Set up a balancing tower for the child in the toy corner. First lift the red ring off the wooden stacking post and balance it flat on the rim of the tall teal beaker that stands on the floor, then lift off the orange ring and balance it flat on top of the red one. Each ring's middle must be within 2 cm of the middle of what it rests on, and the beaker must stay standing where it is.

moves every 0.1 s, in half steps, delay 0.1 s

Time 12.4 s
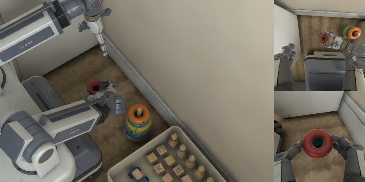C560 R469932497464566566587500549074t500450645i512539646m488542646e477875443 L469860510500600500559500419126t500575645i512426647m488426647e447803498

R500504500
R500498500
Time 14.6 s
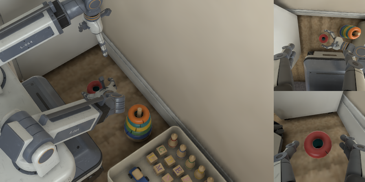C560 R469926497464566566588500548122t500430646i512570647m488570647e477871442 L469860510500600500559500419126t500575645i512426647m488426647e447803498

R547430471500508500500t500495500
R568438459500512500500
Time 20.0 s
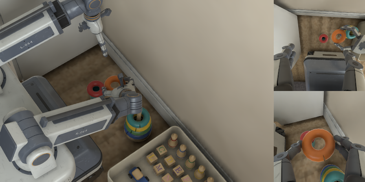C560 R487906488471566569592500539080t500448646i512546647m488545646e488854432 L469860510500600500559500419126t500575645i512426647m488426647e447803498

R414532542500484500500
R427546534500486500500
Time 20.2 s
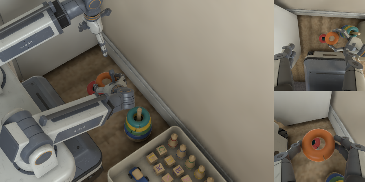C560 R478909493467566567590500543080t500448646i512546647m488545646e482856437 L469860510500600500559500419126t500575645i512426647m488426647e447803498

R450556523500492500500
R470558513500496500500
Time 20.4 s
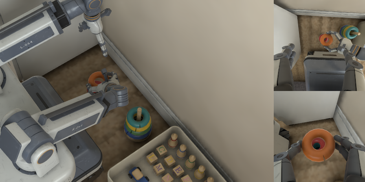C560 R471914496464566566588501547080t500448646i512546647m488545646e478859441 L469860510500600500559500419126t500575645i512426647m488426647e447803498

R487546505
R497530501
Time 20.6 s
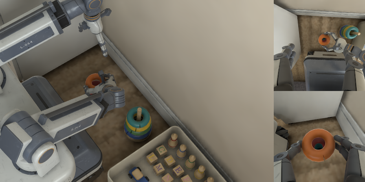C560 R468921498464566565588500548080t500448646i512546647m488545646e476866443 L469860510500600500559500419126t500575645i512426647m488426647e447803498

R501514498
hold
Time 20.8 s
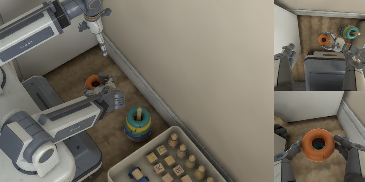C560 R468923497463566565588501548080t500448646i512546647m488545646e476868443 L469860510500600500559500419126t500575645i512426647m488426647e447803498

hold
hold
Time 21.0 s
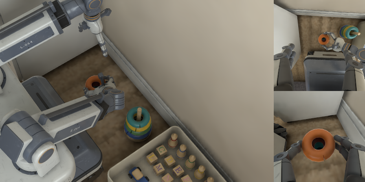C560 R468923497464566565588501548080t500448646i512546647m488545646e476868443 L469860510500600500559500419126t500575645i512426647m488426647e447803498

R500500500
R500504500501498498500
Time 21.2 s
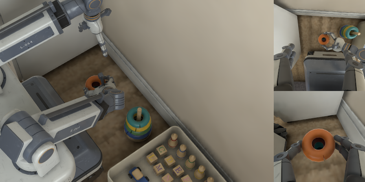C560 R468923497464566565588501548080t500448646i512546647m488545646e476868443 L469860510500600500559500419126t500575645i512426647m488426647e447803498

R500506500
R500506500
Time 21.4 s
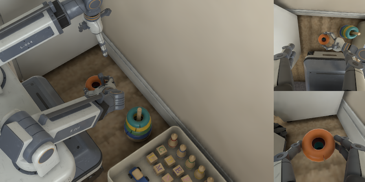C560 R468924497463566565587500549080t500448646i512546647m488545646e476869443 L469860510500600500559500419126t500575645i512426647m488426647e447803498

R500506500
R500506500
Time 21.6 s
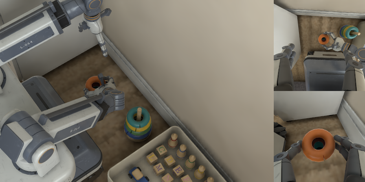C560 R468925497463566565587500549080t500448646i512546647m488545646e477870443 L469860510500600500559500419126t500575645i512426647m488426647e447803498

R500506500
R500498500
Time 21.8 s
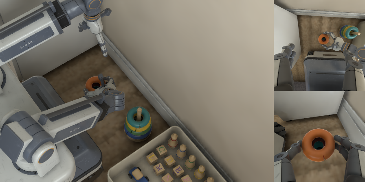C560 R468925497463566565587500549080t500448646i512546647m488545646e477870443 L469860510500600500559500419126t500575645i512426647m488426647e447803498

hold
hold
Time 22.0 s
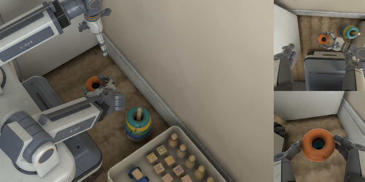C560 R468925497463566565587500549080t500448646i512546647m488545646e477870443 L469860510500600500559500419126t500575645i512426647m488426647e447803498

hold
hold
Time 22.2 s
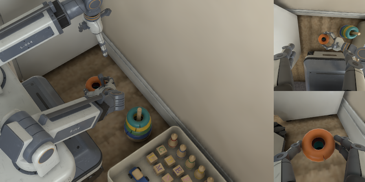C560 R468925497463566565587500549080t500448646i512546647m488545646e477870443 L469860510500600500559500419126t500575645i512426647m488426647e447803498

hold
R500498500500502500500t500510500i500488499m500492500
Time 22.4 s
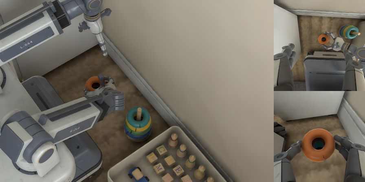C560 R468925497463566565587500549080t500448646i512546647m488545646e477870443 L469860510500600500559500419126t500575645i512426647m488426647e447803498

Rt500504500i500495500m500497500
Rt500499500i500501500m500501500
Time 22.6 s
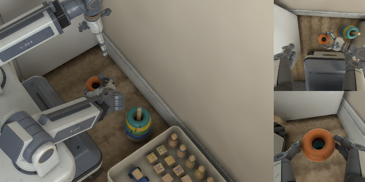C560 R468925497464566566588500548081t500448645i512546647m488545646e476870443 L469860510500600500559500419126t500575645i512426647m488426647e447803498

Rt500498500i500502500m500502500
Rt500497500i500503500m500503500
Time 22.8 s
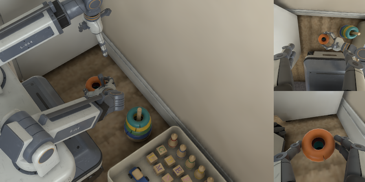C560 R468925497464566566588500548083t500446645i512547647m488546646e476870443 L469860510500600500559500419126t500575645i512426647m488426647e447803498

Rt500496500i500504500m500504500
Rt500492500i500510500m500512500
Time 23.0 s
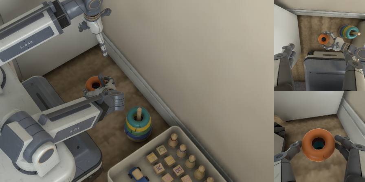C560 R468925497464566566588500548086t500445645i512549647m488547646e476870443 L469860510500600500559500419126t500575645i512426647m488426647e447803498

Rt500489500i500514500m500515500
Rt500492500
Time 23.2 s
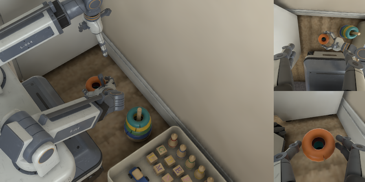C560 R468925497464566566588500548096t500441645i512554647m488553647e476870443 L469860510500600500559500419126t500575645i512426647m488426647e447803498

hold
R500494500
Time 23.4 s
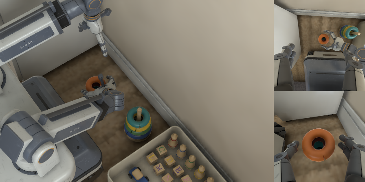C560 R468925497464566566588500548110t500435645i512562647m488561647e476870443 L469860510500600500559500419126t500575645i512426647m488426647e447803498

R500482500t500501500
R502464496
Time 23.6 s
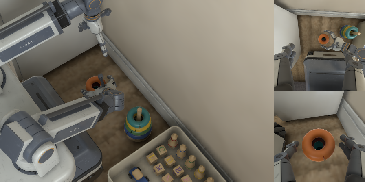C560 R468924497464566566588500548111t500435645i512563647m488562646e476869443 L469860510500600500559500419126t500575645i512426647m488426647e447803498

R511444490
R527430480
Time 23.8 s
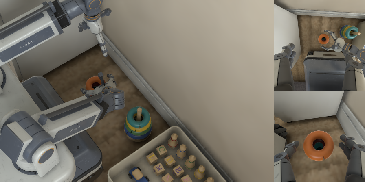C560 R468921497464566566588500548110t500435645i512563647m488562646e476867442 L469860510500600500559500419126t500575645i512426647m488426647e447803498

R548432463
R565442451
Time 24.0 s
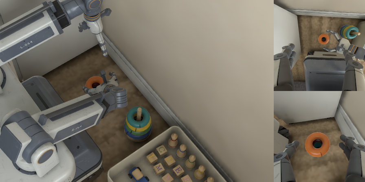C560 R472914495464566566588500548110t500436645i512563647m488562646e478862441 L469860510500600500559500419126t500575645i512426647m488426647e447803498

R565456451
R556466460
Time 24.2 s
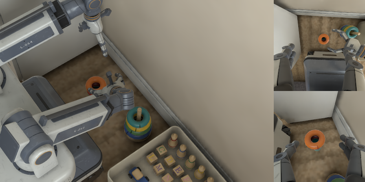C560 R479908489464566566588500548110t500436645i512563647m488562646e482857437 L469860510500600500559500419126t500575645i512426647m488426647e447803498

R540476470
R526486481
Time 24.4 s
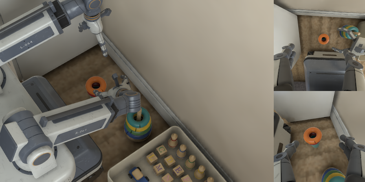C560 R484905486464566566588500548110t500436645i512563647m488562646e487854433 L469860510500600500559500419126t500575645i512426647m488426647e447803498

R511492490
R503496497500502500500
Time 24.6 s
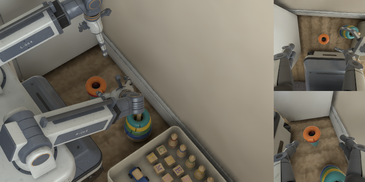C560 R486904484464566566588500548110t500436645i512563647m488562646e490853431 L469860510500600500559500419126t500575645i512426647m488426647e447803498

hold
hold
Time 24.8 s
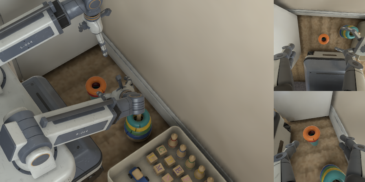C560 R486904484464566566588500548110t500436645i512563647m488562646e489853431 L469860510500600500559500419126t500575645i512426647m488426647e447803498

hold
hold
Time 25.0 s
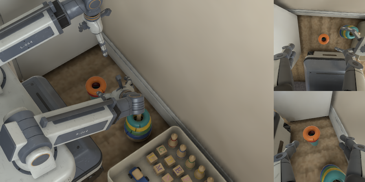C560 R486904484464566566588500548110t500436645i512563647m488562646e489853431 L469860510500600500559500419126t500575645i512426647m488426647e447803498

hold
hold
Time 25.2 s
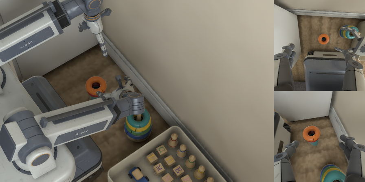C560 R486904484464566566588500548110t500436645i512563647m488562646e489853431 L469860510500600500559500419126t500575645i512426647m488426647e447803498

hold
hold
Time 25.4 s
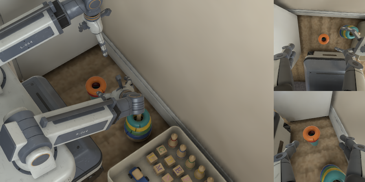C560 R486904484464566566588500548110t500436645i512563647m488562646e489853431 L469860510500600500559500419126t500575645i512426647m488426647e447803498

hold
hold
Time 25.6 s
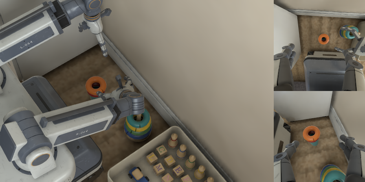C560 R486904484464566566588500548110t500436645i512563647m488562646e489853431 L469860510500600500559500419126t500575645i512426647m488426647e447803498

hold
hold
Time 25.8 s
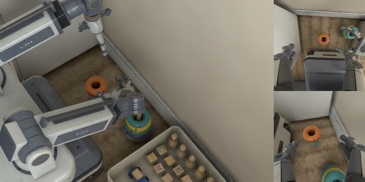C560 R486904484464566566588500548110t500436645i512563647m488562646e489853431 L469860510500600500559500419126t500575645i512426647m488426647e447803498

hold
hold
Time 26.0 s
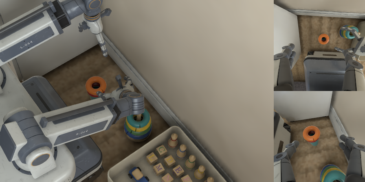C560 R486904484464566566588500548110t500436645i512563647m488562646e489853431 L469860510500600500559500419126t500575645i512426647m488426647e447803498

done
